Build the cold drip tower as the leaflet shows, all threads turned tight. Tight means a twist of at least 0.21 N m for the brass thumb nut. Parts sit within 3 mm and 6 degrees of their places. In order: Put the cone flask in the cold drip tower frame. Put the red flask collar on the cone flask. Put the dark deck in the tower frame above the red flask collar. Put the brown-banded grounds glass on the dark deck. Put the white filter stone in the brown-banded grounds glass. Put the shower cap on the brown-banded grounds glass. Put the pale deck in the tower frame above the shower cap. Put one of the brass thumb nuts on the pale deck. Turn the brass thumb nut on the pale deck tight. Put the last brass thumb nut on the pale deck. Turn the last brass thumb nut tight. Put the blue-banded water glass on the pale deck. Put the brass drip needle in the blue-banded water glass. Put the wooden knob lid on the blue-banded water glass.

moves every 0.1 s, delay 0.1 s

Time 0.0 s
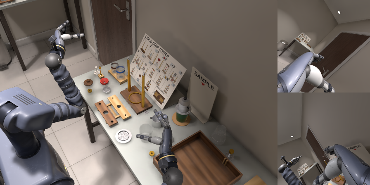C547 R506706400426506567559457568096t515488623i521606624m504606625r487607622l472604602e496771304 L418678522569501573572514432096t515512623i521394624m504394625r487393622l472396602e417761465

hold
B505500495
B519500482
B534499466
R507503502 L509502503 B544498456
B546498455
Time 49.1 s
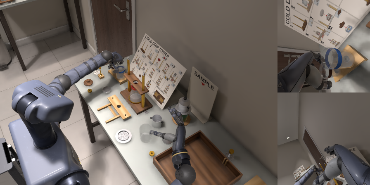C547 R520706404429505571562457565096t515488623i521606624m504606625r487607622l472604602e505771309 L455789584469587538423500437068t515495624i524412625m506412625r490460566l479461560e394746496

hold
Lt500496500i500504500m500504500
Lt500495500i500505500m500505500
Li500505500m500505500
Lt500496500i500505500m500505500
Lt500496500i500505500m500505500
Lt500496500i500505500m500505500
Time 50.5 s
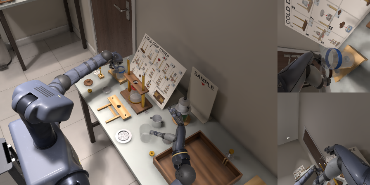C547 R520706404429505571562457565096t515488623i521606624m504606625r487607622l472604602e505771309 L455789584469587538423500437046t515485624i524423625m507424625r490460565l479461559e394746496

L500493500t502477496i499512498m499511497r500500497
L500486500t501478496r500500497l501499497
L499477503500501500500m500511497
L498469508500502500500r500500497l500500498
L498462517500503500500l500500498
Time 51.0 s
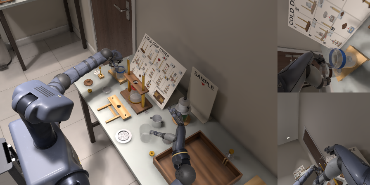C547 R520706404429505571562457565096t515488623i521606624m504606625r487607622l472604602e505771309 L455782585470587538422500438045t515484624i524424625m506425625r490460560l479460555e394742498

L500462521500504500500r500499497l500500498
L509465515500504500500
L517469504500504500500l500499498
L527472490500504500500
L534474478501505500500r499499499
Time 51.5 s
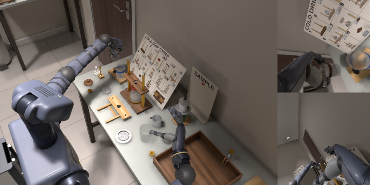C547 R520706404429505571562457565096t515488623i521606624m504606625r487607622l472604602e505771309 L460763592472587540418500443045t515484624i524424625m506425625r490459557l479459552e403734500

L541475468501507500500
L543476462500507500500e513497499
L544479457500508500500r500498499l500499499
L542481455500508500500
L540482452499508500500
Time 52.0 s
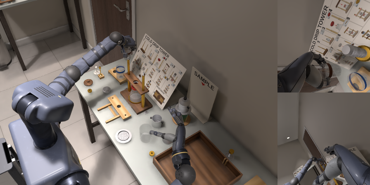C547 R520706404429505571562457565096t515488623i521606624m504606625r487607622l472604602e506771309 L483751573478587544411500455045t515484624i524424625m506425625r490458556l478458551e411733499

L536482451499508500500
L530485451500507500500
L523487452500506500500
L514489454499505500500
L505491455499505500500
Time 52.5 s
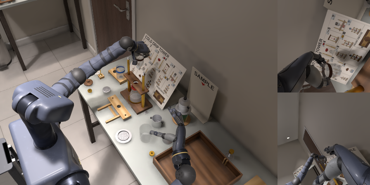C547 R520706404429505571562457565096t515488623i521606624m504606625r487607622l472604602e506771309 L500743547484587547406500467045t515484624i524424625m506425625r490457556l478458551e417735497

L494495456500505500500
L485499459500504500500
L480505466499503500500e477508503
L479511474499503500500
L486515486
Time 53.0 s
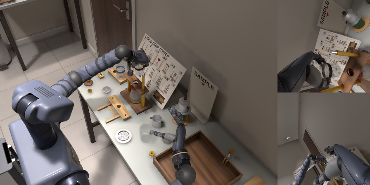C547 R520706404429505571562457566096t515488623i521606624m504606625r487607622l472604602e505771309 L495742525488587548403501474045t515484624i524424625m506425625r490457556l478458551e407740497

L494515495
L499510500
hold
hold
hold
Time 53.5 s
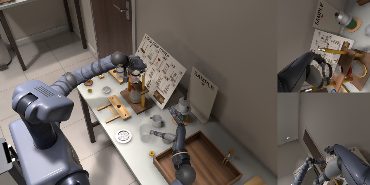C547 R520706404429505571562457565096t515488623i521606624m504606625r487607622l472604602e505771309 L492747523488587548403501475045t515484624i524424625m506425625r490457556l478458551e405742497

hold
hold
L500500500499501500500
L501500500498501501500
L501502501498500501500
L501504501
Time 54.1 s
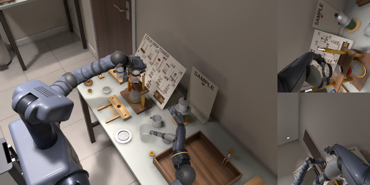C547 R520706404429505571562457565096t515488623i521606624m504606625r487607622l472604602e505771309 L493748523488588546403499476045t515484624i524424625m506425625r490457556l478458551e405742497

L500505500
L499505500
L499505500
L500505500
L500505499
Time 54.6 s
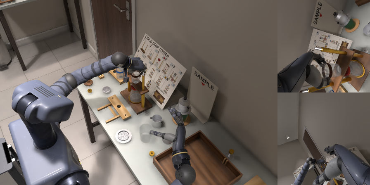C547 R520706404429505571562457565096t515488623i521606624m504606625r487607622l472604602e505771309 L493751523488588545403499476045t515484624i524424625m506425625r490457556l478458551e404743496

L500506499
L500505500
L500505500
L500504500
hold
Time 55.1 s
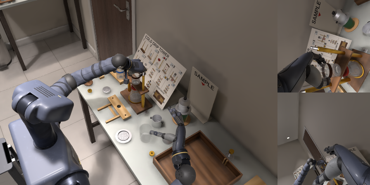C547 R520706404429505571562457565096t515488623i521606624m504606625r487607622l472604602e505771309 L493754523488588546403499476045t515484624i524424625m506425625r490457556l478458551e404744496

hold
Lt501489498i499506499m500505499
Lt501500500i500501500m500501500
Lt500501500i500498500m500499500
Lt500502500i500497500m500497500
Lt500503500i500496500m500496500
Lt500507500i500492500m500491500r500501502l500501501
Lt500506500r500504504l501503503
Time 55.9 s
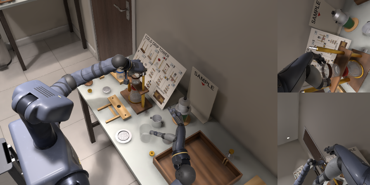C547 R520706404429505571562457565096t515488623i521606624m504606625r487607622l472604602e505771309 L493754523488588545403499476053t515488624i524420625m506421625r490457556l478458551e403744496

Lt500503500i500496500m500495500r500501505l500501504
Lr500501503l500501503
Lr500499505l501501506
L499496500
L499488500
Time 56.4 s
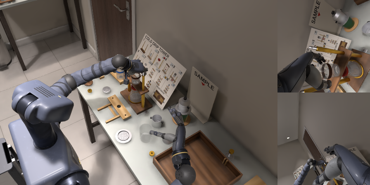C547 R520706404429505571562457565096t515488623i521606624m504606625r487607622l472604602e505771309 L493754523488588545403499476063t514492624i524415625m506415625r490459563l479461557e403744496

L500480500r500500502
L500475500
L500479500r500501501
Lr500501501
L500498500
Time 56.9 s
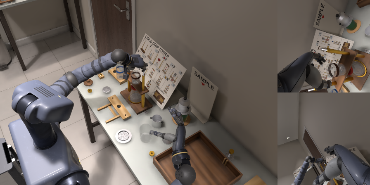C547 R520706404429505571562457565096t515488623i521606624m504606625r487607622l472604602e505771309 L493744523488588546403499476063t514492624i524415625m506415625r490459566l479461559e407740497

hold
hold
Li500499500m500501500
Lt501504501i498494501m499511498
Lt501512501i495486501m499533479
Lt500517499i494486500m500538461
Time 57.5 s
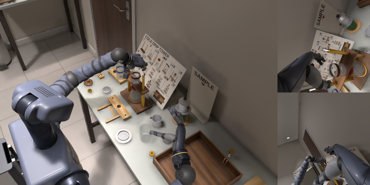C547 R520706404429505571562457565096t515488623i521606624m504606625r487607622l472604602e505771309 L493744523488588545403499476064t515497625i522407627m505429620r490460566l479461559e407740497

Lt500515498i494487497m501527456
Lm501510471
Li497496498
Li499497499m500501495
Lm500500498
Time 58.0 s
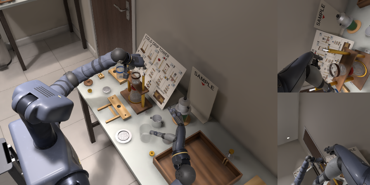C547 R520706404429505571562457565096t515488623i521606624m504606625r487607622l472604602e505771309 L493744523488588545403499476070t515512623i515398625m506456576r490460566l479461559e407740497

hold
hold
hold
L499491502500499500500t500488501i500508501
L496483506500498500500t500484501i500511501
L489478515500497500500t500485501i500512501
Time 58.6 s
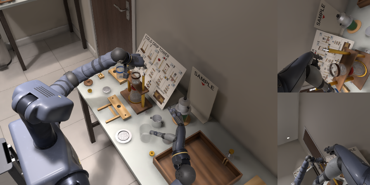C547 R520706404429505571562457565096t515488623i521606624m504606625r487607622l472604602e505771309 L492741524487588545403499475063t515506624i515400625m506456574r490460566l479461559e407739498

L480478527500496500500t500488500i500513500
L472484540500494500500t500487500i500514500
L467493548500493500500t500487500i500512500
L464504550501492500500t500488500i500513500
L463512549501491500500t500491500i500512500
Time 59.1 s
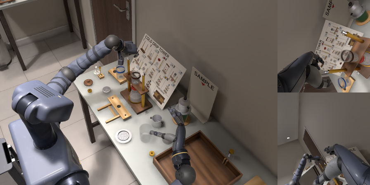C547 R520706404429505571562457565096t515488623i521606624m504606625r487607622l472604602e505771309 L478734542483588544406499465032t515485624i515420625m506456574r490460566l479461559e398734501

L462519546501491500500t500492500i500510500
L462524543501490500500t500497499i500505499m500500499r500500499
L460528539501490500500t500500499i499502500m500500499r499500500
L459531536500490500500t500498500i500503500r499500500
L457533533500491500500t501490498i501510498m500500498r500500498l500499498
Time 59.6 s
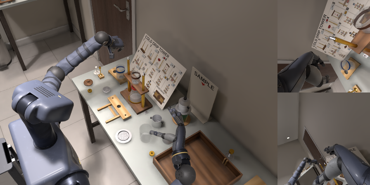C547 R520706404429505571562457565096t515488623i521606624m504606625r487607622l472604602e505771309 L457746566475588541414499449018t515477624i515431625m506456574r490460566l479461559e382734500

L457534531501491500500t500500501i500501500m500500501r501500500l500499500
L457535528501491500500t501493499i501507499m500500499r501500499l500500499e471496495
L457536527501491500500t499504501i499495501m500500502r500500501l500500501
L460537524501493500500
L464536521500494500500
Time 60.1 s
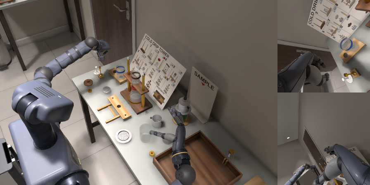C547 R520706404429505571562457565096t515488623i521606624m504606625r487607622l472604602e506771309 L433766582468588537424500435011t515472624i516436625m506457574r490460565l479461559e369733497

L474532515500495500500
L484526509501497500500
L493516504
hold
L500500499500500500500
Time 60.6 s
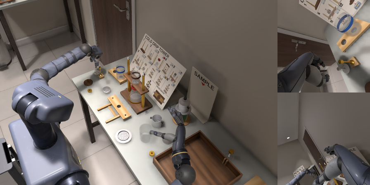C547 R520706404429506571562457565096t515488623i521606624m504606625r487607622l472604602e506771309 L422779587467587535428500431016t515475624i515432625m506456575r490460566l478461559e367735496

hold
hold
hold
L501509499
L502519498
